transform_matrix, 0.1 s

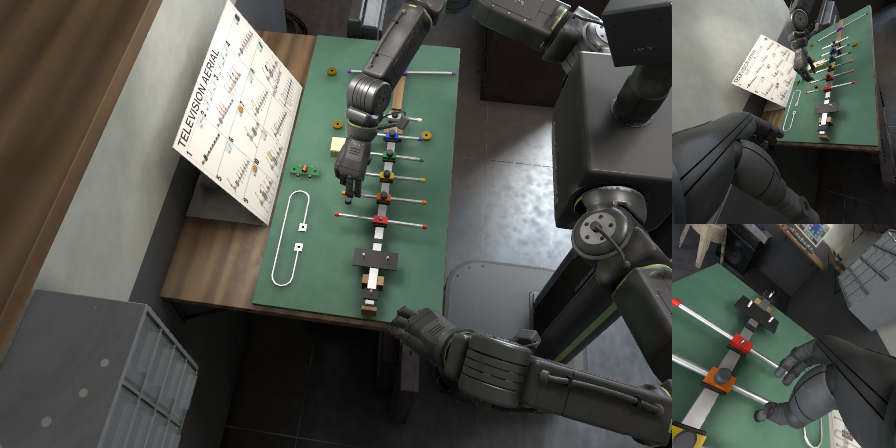R 502 18 97, 0 -1 -100, 19 98 -1, 28, tips 13 19 105, 20 59 105, 5 59 106, -8 34 55, -18 33 50. L 345 418 302, 0 0 -100, -70 72 0, 81, tips 13 10 103, 18 -89 104, 3 -90 105, -11 -90 102, -24 -88 86. Base. Camera 420 700 1122, 10 -49 -87, -99 -16 -2
right matrix: -0.981 0.193 -0.004 0.502 0.193 0.981 -0.006 0.018 0.002 -0.007 -1.000 0.097; gripper: 0.028; thumb: 0.013 0.019 0.105; index: 0.020 0.059 0.105; middle: 0.005 0.059 0.106; ring: -0.008 0.034 0.055; little: -0.018 0.033 0.050
left matrix: -0.718 -0.696 -0.002 0.345 -0.696 0.718 0.001 0.418 0.001 0.002 -1.000 0.302; gripper: 0.081; thumb: 0.013 0.010 0.103; index: 0.018 -0.089 0.104; middle: 0.003 -0.090 0.105; ring: -0.011 -0.090 0.102; little: -0.024 -0.088 0.086
base: 0.000 0.000 0.000

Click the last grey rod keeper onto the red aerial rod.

right matrix: -0.999 0.037 0.004 0.522 0.037 0.999 -0.004 0.011 -0.004 -0.003 -1.000 0.087
left matrix: -0.718 -0.696 -0.003 0.345 -0.696 0.718 0.001 0.419 0.001 0.003 -1.000 0.302
